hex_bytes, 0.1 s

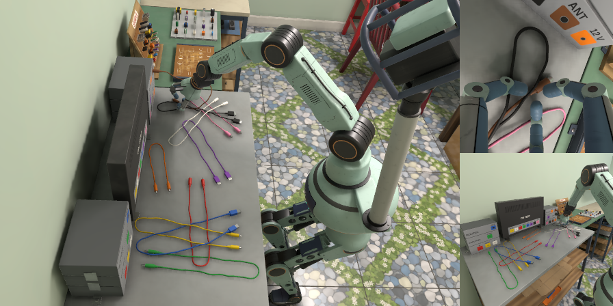R -107 1109 1311, -46 85 26, 5 -27 96, 24, tips 0 -22 133, 16 10 132, -16 10 133. Base. Camera 1123, 7 73 68, 100 -9 0

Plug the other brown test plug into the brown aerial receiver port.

7E57F87738158097DFD658008267FB800800800800800800800800800
